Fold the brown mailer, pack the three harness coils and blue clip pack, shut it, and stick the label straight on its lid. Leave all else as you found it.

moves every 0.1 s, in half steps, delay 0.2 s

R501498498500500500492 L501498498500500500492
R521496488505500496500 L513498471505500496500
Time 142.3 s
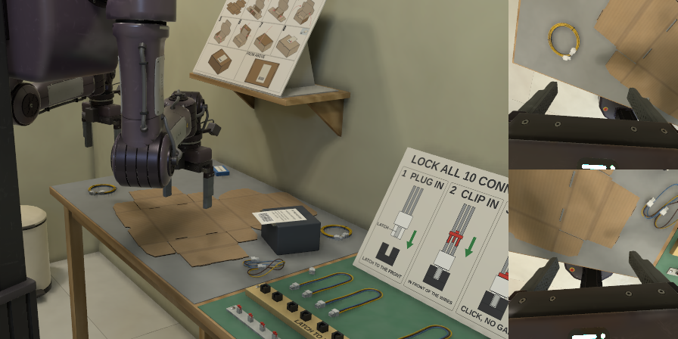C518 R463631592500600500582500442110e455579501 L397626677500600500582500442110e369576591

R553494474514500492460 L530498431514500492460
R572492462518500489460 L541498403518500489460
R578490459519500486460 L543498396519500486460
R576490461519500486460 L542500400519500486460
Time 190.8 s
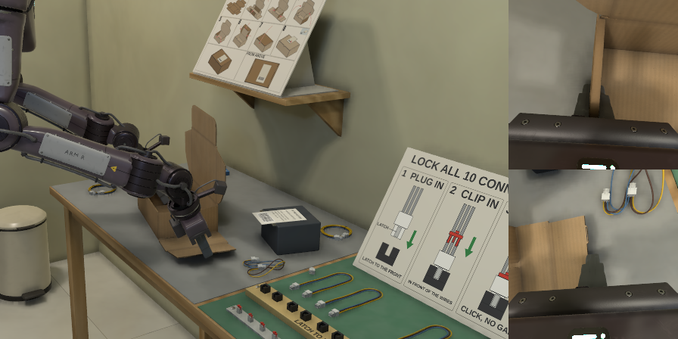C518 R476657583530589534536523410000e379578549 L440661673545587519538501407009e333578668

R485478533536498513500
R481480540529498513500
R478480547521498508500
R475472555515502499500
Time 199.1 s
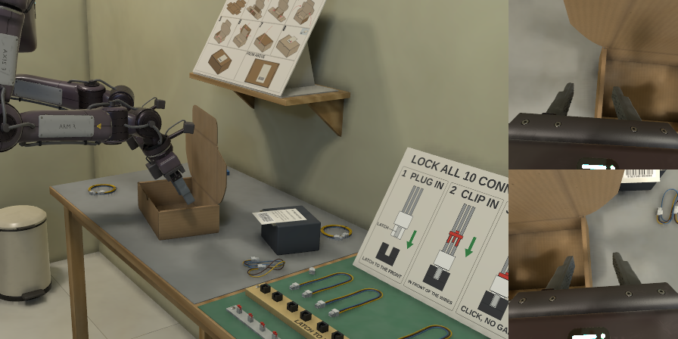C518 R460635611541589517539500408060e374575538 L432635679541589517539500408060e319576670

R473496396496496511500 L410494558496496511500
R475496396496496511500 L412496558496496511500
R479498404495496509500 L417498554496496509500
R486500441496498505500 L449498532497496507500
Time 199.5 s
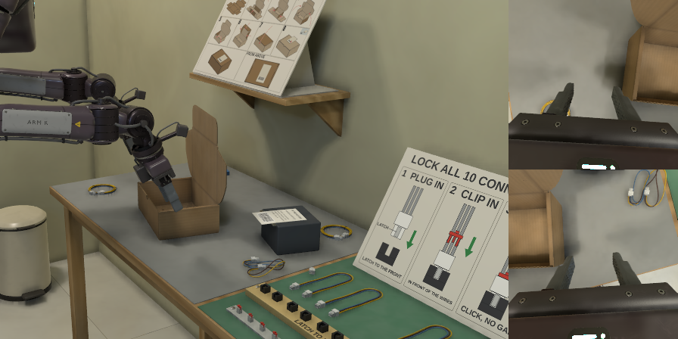C518 R454633588534593516542501409060e356571540 L412633692534593515542500409060e307573660

R495500479 L483500511
L499500502
hold
hold
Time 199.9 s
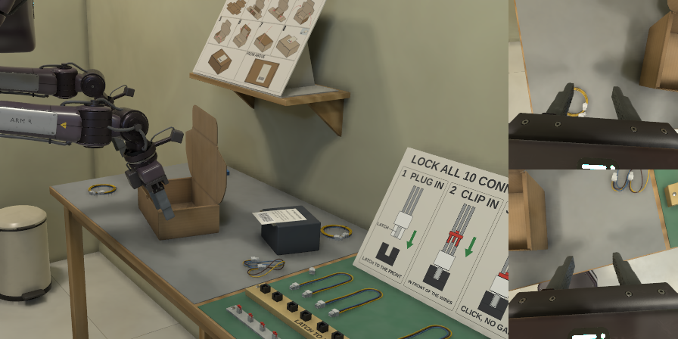C518 R453633580531594515543500410060e352570543 L406633696531594515543500410060e306572654

hold
hold
R498498499
L498498499
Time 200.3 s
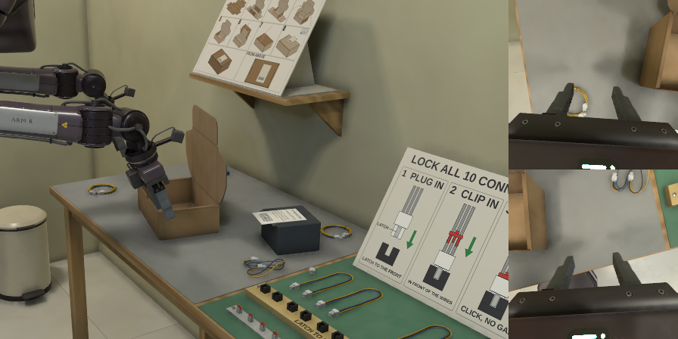C518 R453633580531594515543500410060e352570543 L406633696531594515543500410060e306572654

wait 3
R498498499
R498496499e498510512 L498498499e497508503
Re495522518 Le498518499
R497498501e495530519 L498498499e501528492
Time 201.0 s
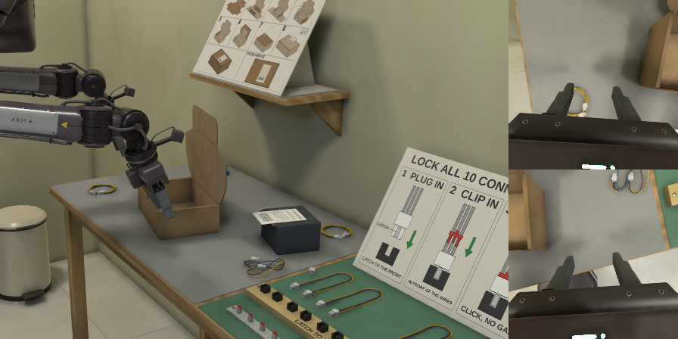C518 R453633580531594515543500410060e351571544 L406633696531594515543500410060e305573655

Re495534524 Le504534489
Re496536528 Le503536486
Re496534528 Le506532485
R498500499e499530525 Le507528488
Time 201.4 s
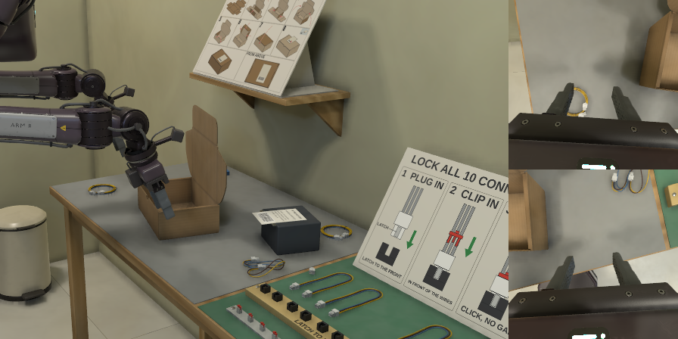C518 R453633580531594515543500410060e350578549 L406633696531594515543500410060e306580652

Re499522519 L498500499e505522491
Le503512497
hold
hold
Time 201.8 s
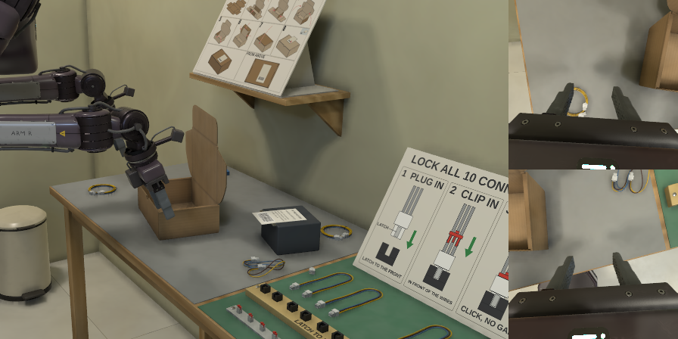C518 R453633580531594515543500410060e349583553 L406633696531594515543500410060e307585650

hold
L479510505501480498500
L460522510501460498500
L450526513500454500500
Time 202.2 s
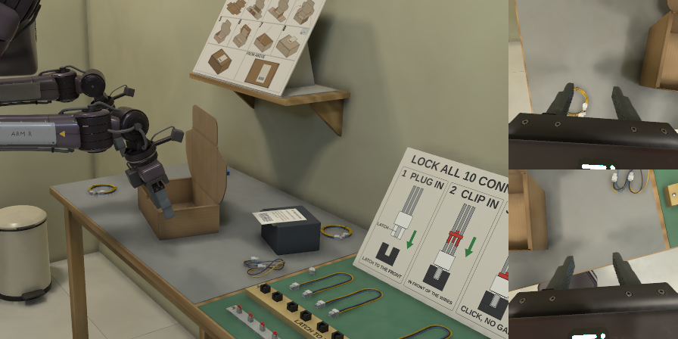C518 R453633580531594515543500410060e349582553 L404634696530594517549500413060e304584653

L450526513500454500490
L453526512500454500500
L455526513500454500480
L453526512500454500500
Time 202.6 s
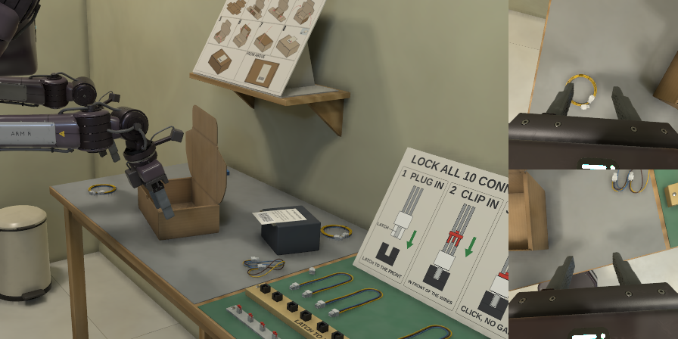C518 R452633581531594515543500410060e349582553 L394640700522594526576500435056e294578665

L451526511500454500493
L453524512500454500500
L457522512502456501500
L472514506502474501500
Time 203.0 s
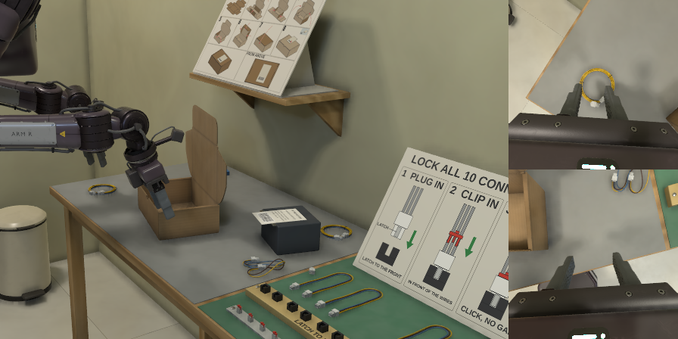C518 R453633580531594515543500410060e349582553 L383646702512594532594499467034e291576670

L490504503500492500500
R499500497
L499498497
hold
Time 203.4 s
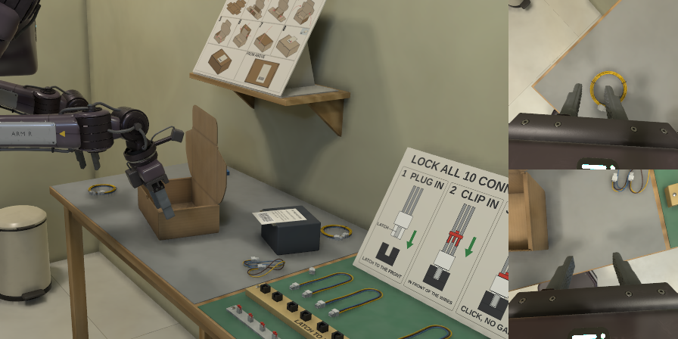C518 R453633580531594515543500410060e349582553 L380648704508594533598500478034e291576671

hold
L497524497
L495548496
L497556497
L499552497
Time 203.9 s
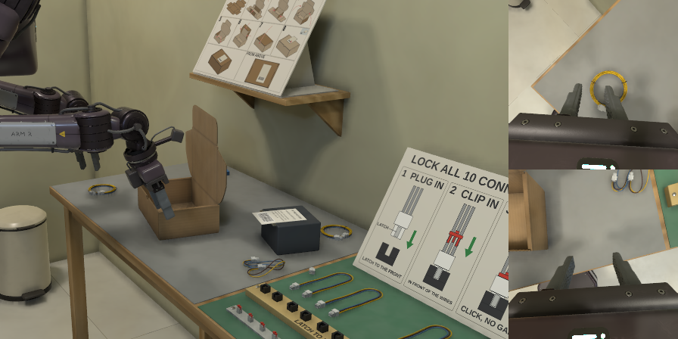C518 R453633580531594515543500410060e349582553 L380652703508594533598500478034e292577668

L499540497
L498526499
L498512499
hold
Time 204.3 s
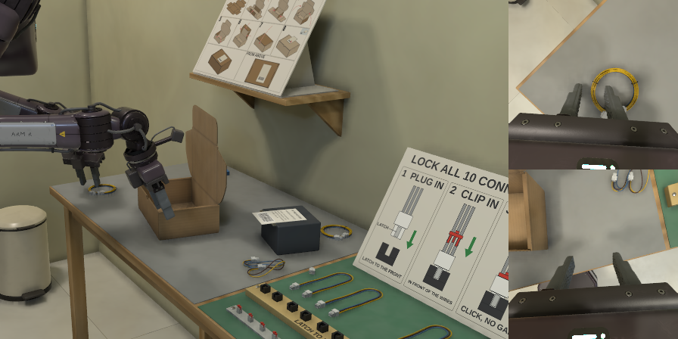C518 R453633580531594515543500410060e349582553 L380662703508594534598500478034e295579665

hold
L499498497500500500466
hold
hold
hold
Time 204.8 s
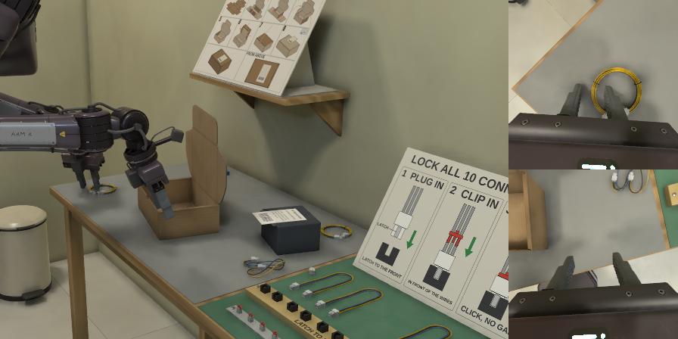C518 R453633580531594515543500410060e349582553 L379663703508594534598500478034e295579665

hold
hold
L498496499
L498476499
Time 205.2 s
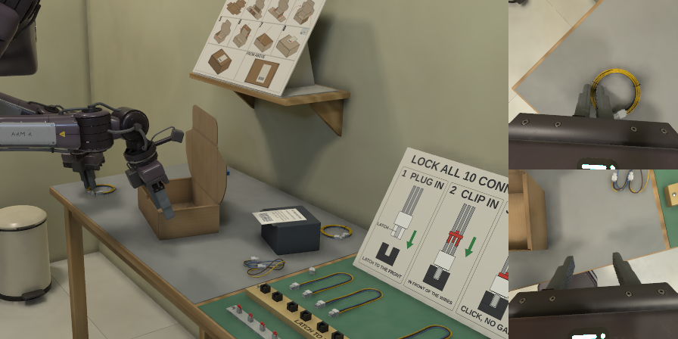C518 R453633580531594515543500410060e349582553 L379663703508594534598500478007e295579665

L501450498500502500500
L510430491499512502500
L522422481499522502500
L546438464497526501500
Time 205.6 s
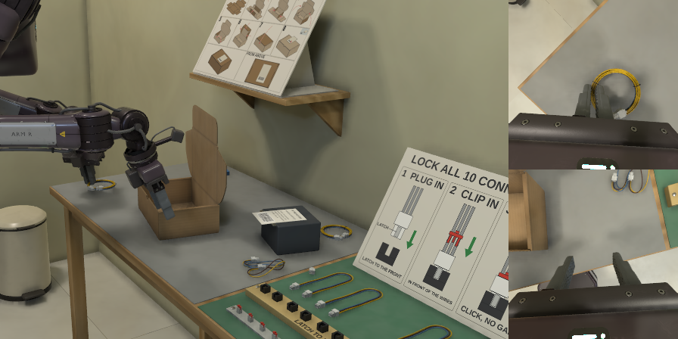C518 R453633580531594515543500410060e349582553 L380655703508594533597500476007e292577668

L567458448497528501500
L576470441499528502500
L577474439497528501500
L575476437497528501500
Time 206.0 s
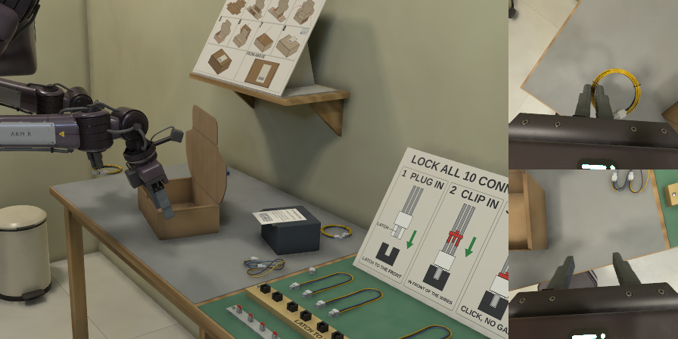C518 R452633580531594515543500410060e349582553 L391643694514594530590501457007e300578684

L576476435497528501500
L575478437497528501500
L578480435496528500500
L578484435497528501500
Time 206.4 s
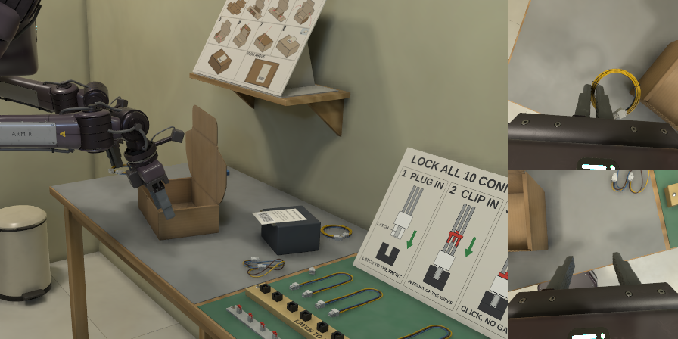C518 R453633580531594515543500410060e349582552 L409638680518595526579502438007e316583689

L578490435497528501500
L577498437497528501500
L577502437497528501500
L577502437497528501500
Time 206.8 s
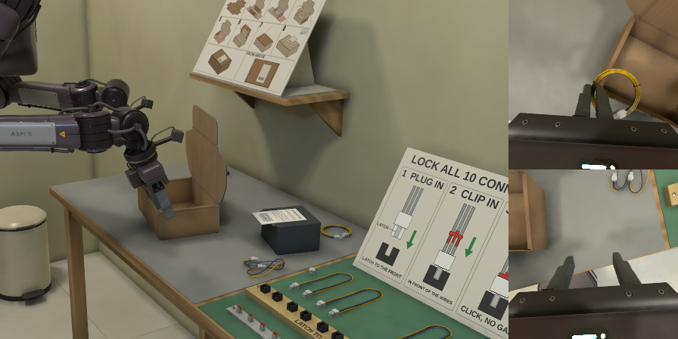C518 R453633580531594515543500410060e349582552 L424636668521596520566502425007e328587685

L577502437497526501500
L577504437497526501500
L571502441498526499500
L541500464498516499500
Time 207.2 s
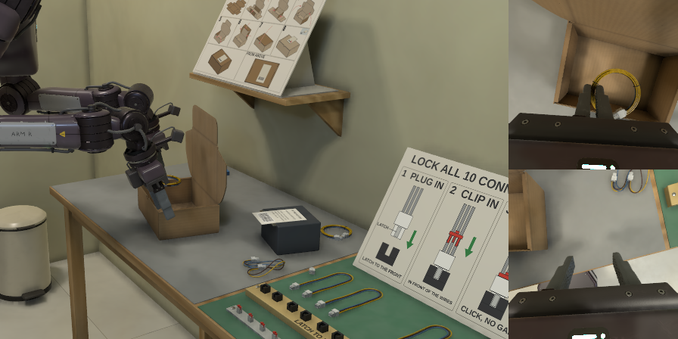C518 R453633580531594515543500410060e349582552 L444637652523596513546501411007e348589671

L511498489498506499500
hold
hold
hold
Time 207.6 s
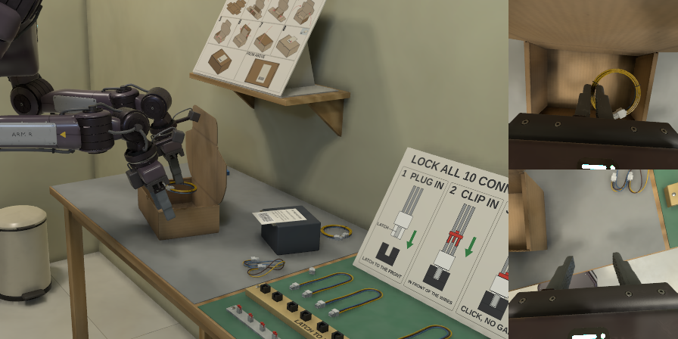C518 R453633580531594515543500410060e349582553 L452637646524597510537501407007e353589667

hold
L499500502
L499500504
hold
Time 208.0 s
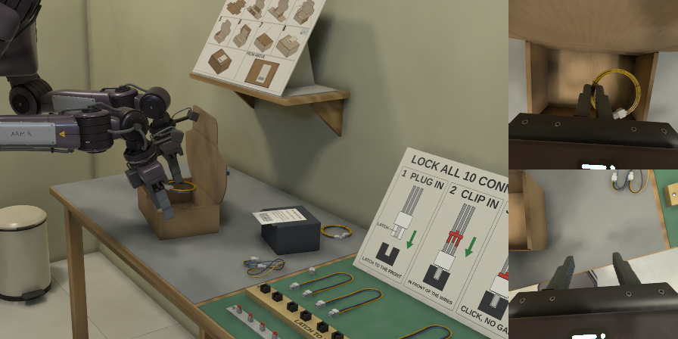C518 R453633580531594515543500410060e349582553 L452637646524597510537500407007e353589667

hold
hold
hold
L500542500
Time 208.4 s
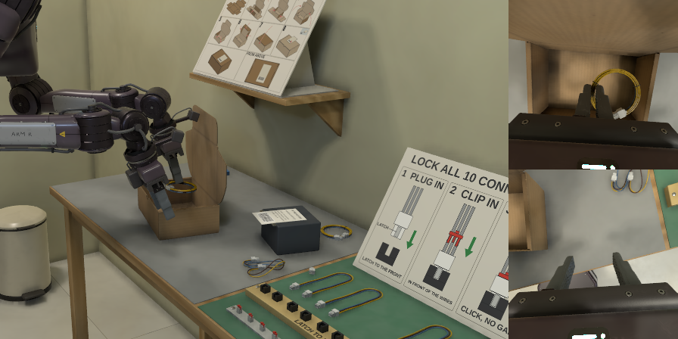C518 R453633580531594515543500410060e349582553 L452637646524597510537500407007e353589667

L499586502
L497602501
L498594499
L496564499
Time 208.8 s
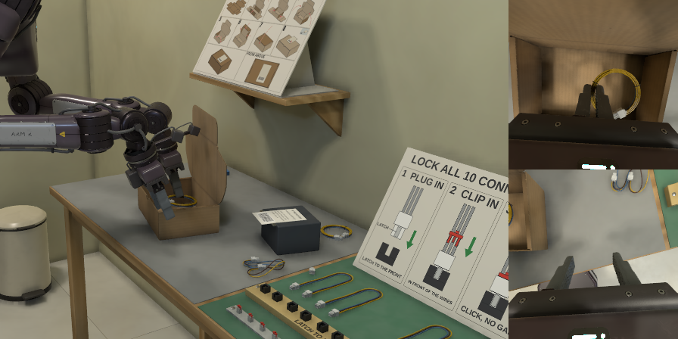C518 R453633580531594515543500410060e349582553 L452653647524597510537501407007e353589664

L498532499499500497519
L497512501
hold
hold
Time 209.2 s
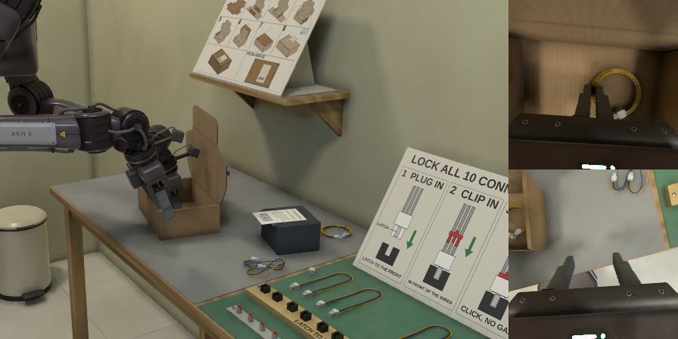C518 R453633580531594515543500410060e349582553 L453662646525596510537500407007e353589662

hold
hold
L498488499
L498450499501500496500
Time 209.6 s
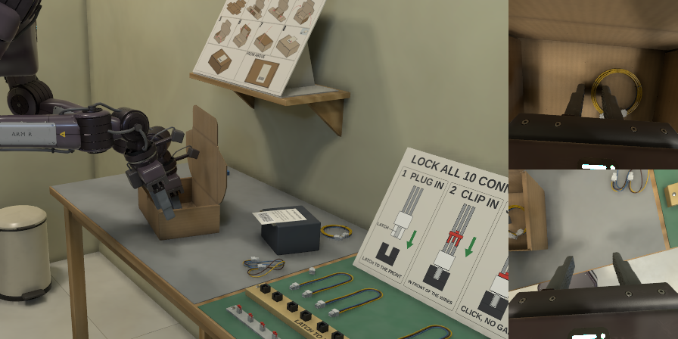C518 R453633580531594515543500410060e349582553 L452662647525596510537500407026e353589662

L497410503503500493500
L493394512504502491500
L489402528504502489500
L482432559504500489500
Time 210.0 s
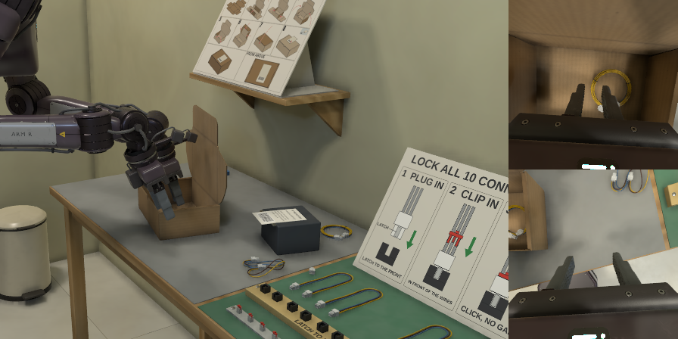C518 R453633580531594515543500410060e349582553 L452646647529595511536500407026e350589667

L476466587504500491500
L472490603504500491500
L470502606506502489503
L470506606506502489500e442500500
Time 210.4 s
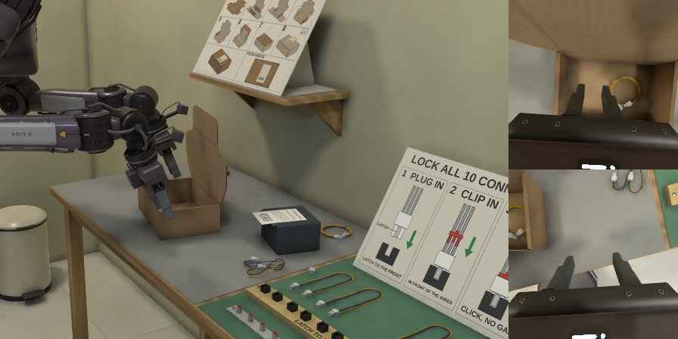C518 R453633580531594515543500410060e349582553 L447637665537592514536499407026e339590674

L470506606504500491514e450500490
L471506605504500491500
L473508605504500489526
L483506607504500489500
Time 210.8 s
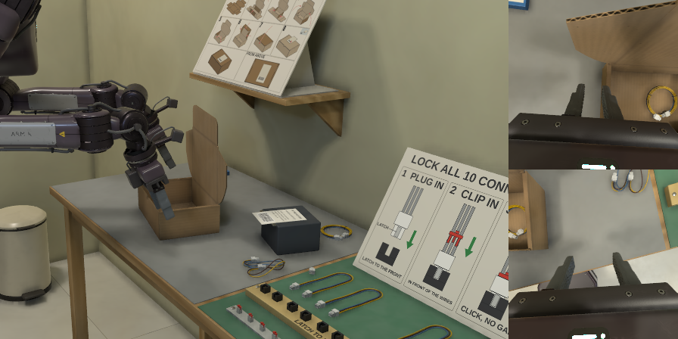C518 R453633580531594515543500410060e349582553 L441638688544589516535500406038e327590671

L496506606504500489511
L523504598504502489500
L548500593504502491512
L564498586504500491500
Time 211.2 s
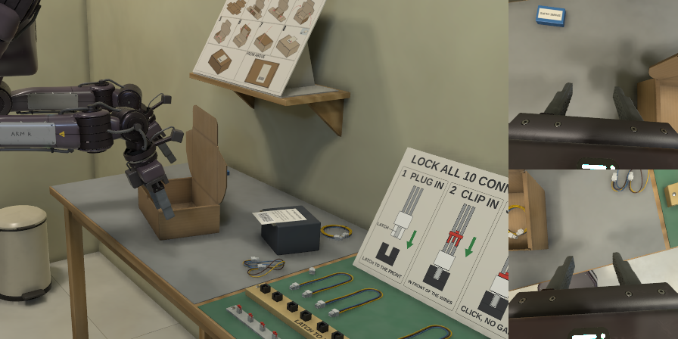C518 R452633580531594515543500410060e349582553 L441640711551584518534499406063e329590670

L572498581506500489511
L573496577506500489500
L572496576504500489509
L572496576504500489500
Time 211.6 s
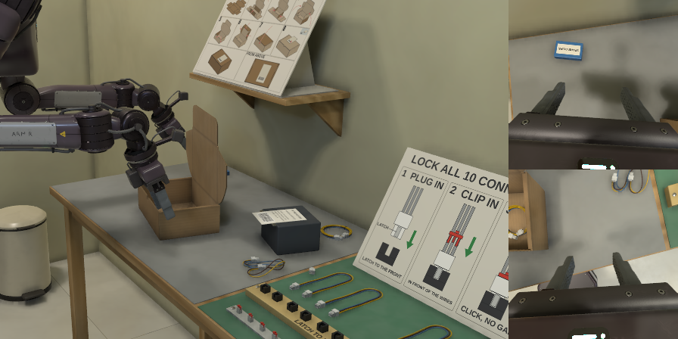C518 R453633580531594515543500410060e349582553 L457640730558579520533500406086e345588679

L570500574504502491500
L559520563504502491500
L545542549505500491500
L524534526505500493500
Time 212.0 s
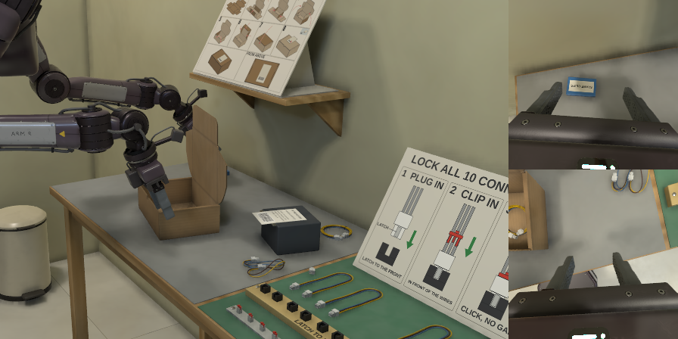C518 R453633580531594515543500410060e349582553 L473642747564574521532499405095e363580690

L505510508
hold
hold
hold
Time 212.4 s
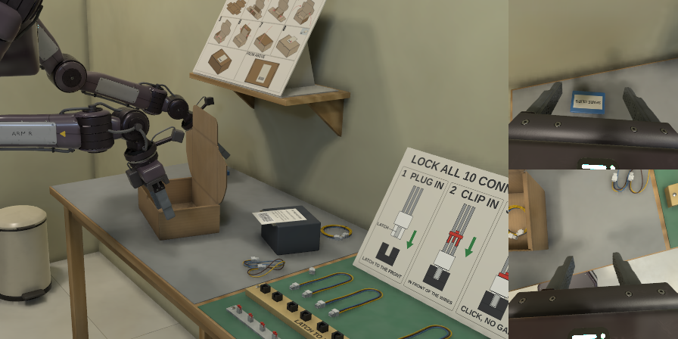C518 R453633580531594515543500410060e348582553 L476647750566572522532500405095e368576693

hold
L501496498
L500496496
hold
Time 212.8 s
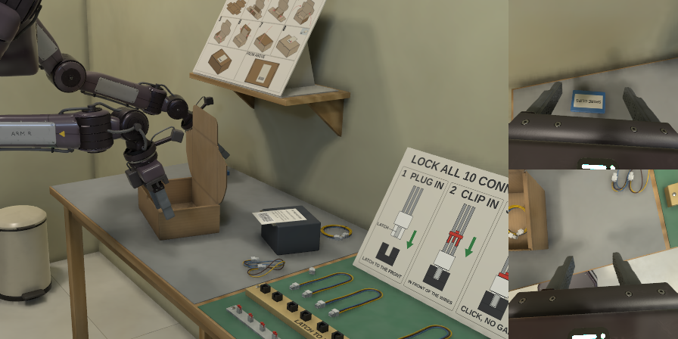C518 R453633580531594515543500410060e349582553 L476647750566572522532500405095e368576693

hold
hold
hold
L499496497
hold
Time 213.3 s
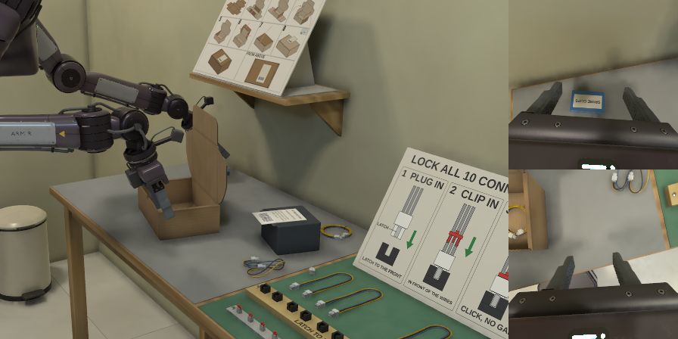C518 R452633580531594515543500410060e349582553 L476647750566572522532500405095e368576693

Re503512514 Le500508500
hold
hold
hold
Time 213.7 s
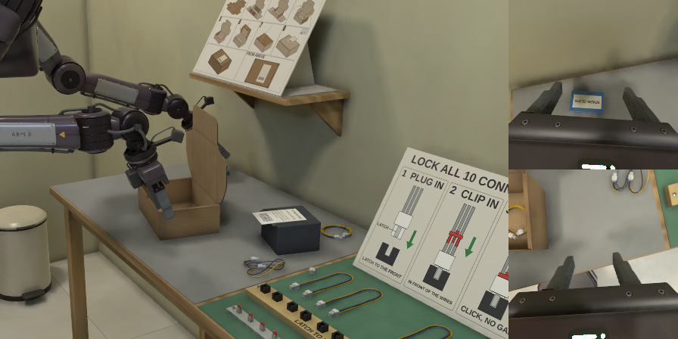C518 R453633580531594515543500410060e348584554 L476646750566572522532500405095e368577692

hold
hold
hold
R498504499e506510502 Le502504501
R498510499e506518502 Le500514500
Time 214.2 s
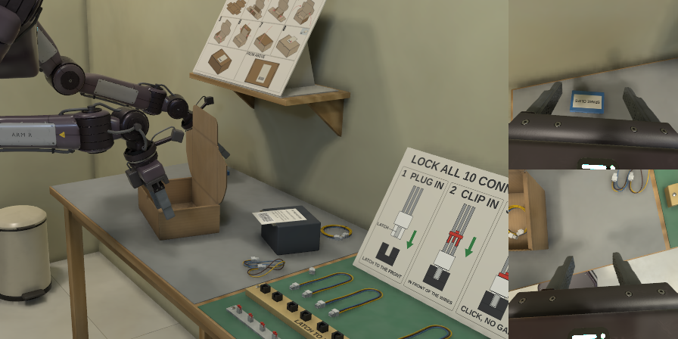C518 R453633580531594515543500410060e348583554 L476646750566572522532500405095e368577692

R499518497e506524502 Le496522499
R499524497500500500500e506528502 L498494499e496528499
R498530499e506534502 Le494534498
R498534499e504538501 L499496497e494538500
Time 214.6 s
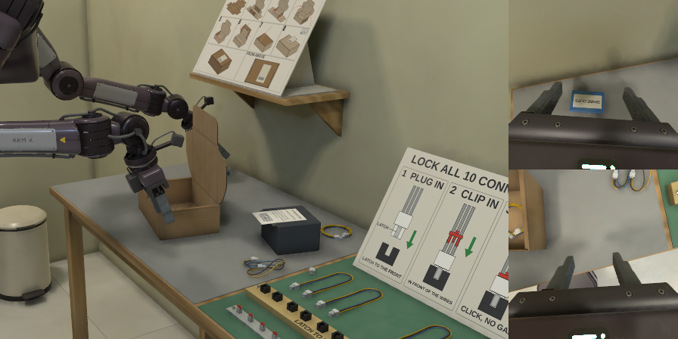C518 R453637580531594515543500410060e349588554 L476646750566572523532500405095e366583692

R498536499e504540501 Le496540500
R498536499e504542501 Le498540499
R499536497e506540502 Le500538500
R499532497e504536501 Le499534502
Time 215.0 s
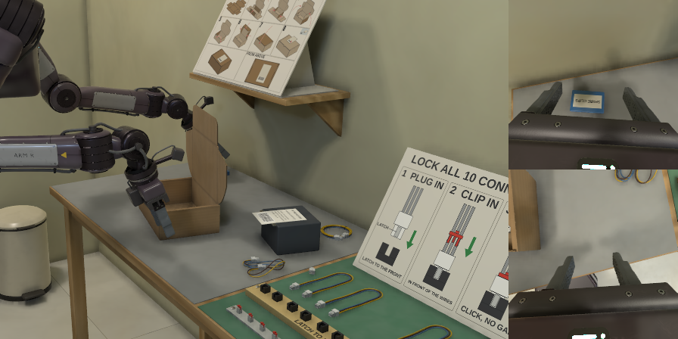C518 R452646581531594515543500410060e349596554 L476646750566572522532500405095e364592691

R498528499e504532501 L498500499e501528503
R498522499e504526501 Le502522501
R498516499e504518500
hold
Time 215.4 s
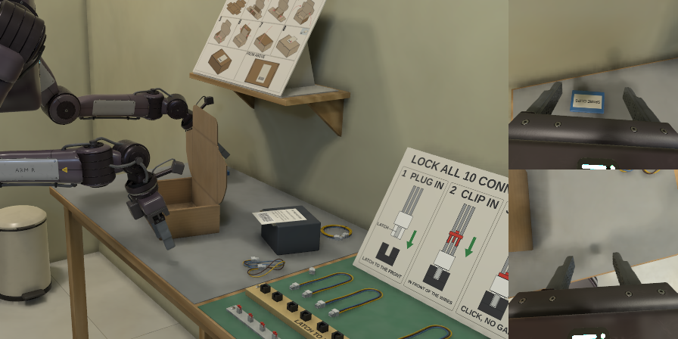C518 R452652580531594515543500410060e349603555 L476646750566572523532500405095e363599691

R499502497
hold
hold
L498502499
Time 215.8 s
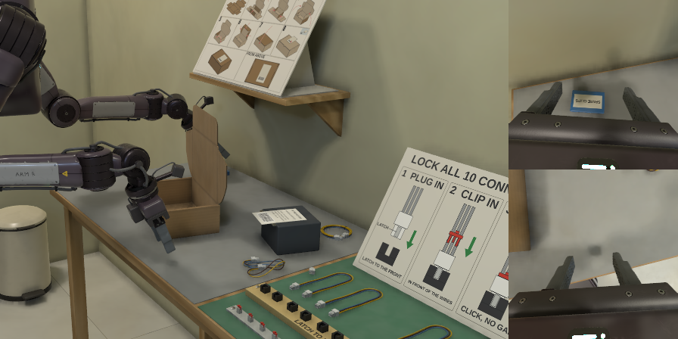C518 R453653580531594515543500410060e349604554 L476646750566572522532500405095e363600691

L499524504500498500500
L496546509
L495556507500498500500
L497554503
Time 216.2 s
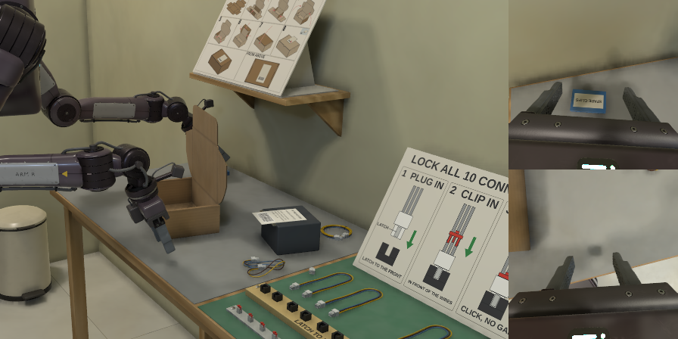C518 R452653580531594515543500410060e349604554 L476652751566572523533500406095e364599692

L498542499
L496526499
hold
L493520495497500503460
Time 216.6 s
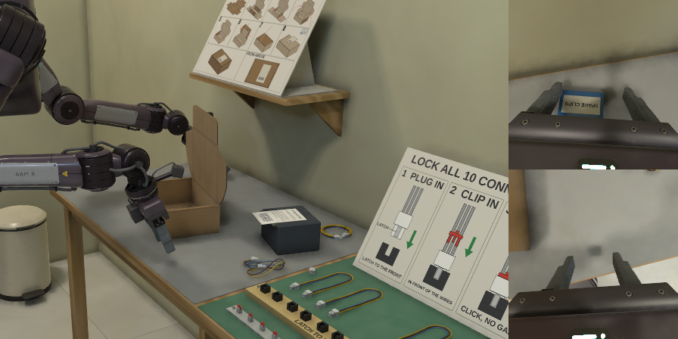C518 R452653580531594515543500410060e349604554 L476659752566571524534501406095e366598693

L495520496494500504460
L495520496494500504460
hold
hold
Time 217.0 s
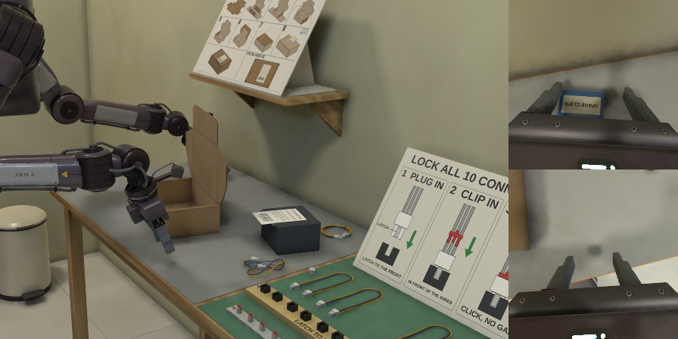C518 R452653580531594515543500410060e349604554 L476659752566571525534502406095e366598693

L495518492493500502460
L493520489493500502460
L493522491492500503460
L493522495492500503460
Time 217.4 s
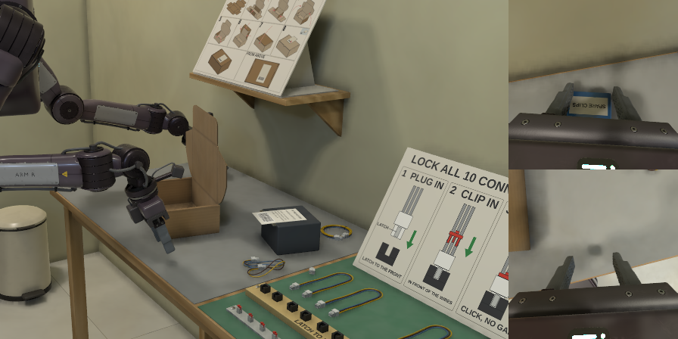C518 R452653580531594515543500410060e349604554 L476659752566570526534503406055e366598693

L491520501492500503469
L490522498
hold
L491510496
